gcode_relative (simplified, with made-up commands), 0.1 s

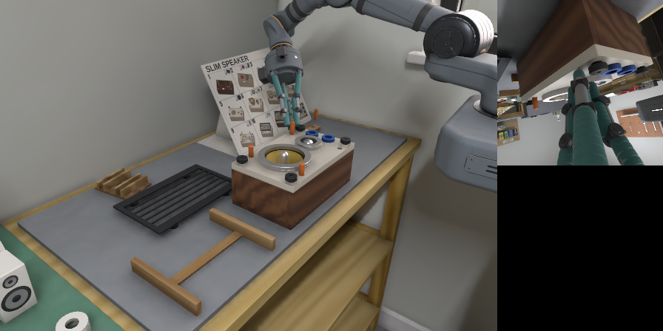R 528 37 145, -52 52 -68, -39 -85 -36, 14. Base. Camera 23 861 524, 55 -70 -47, -79 -62 0

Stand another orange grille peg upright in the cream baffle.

G91 G1 X0.0 Y-0.1 Z-1.6 A0.0 B0.0 C0.0 S0.1
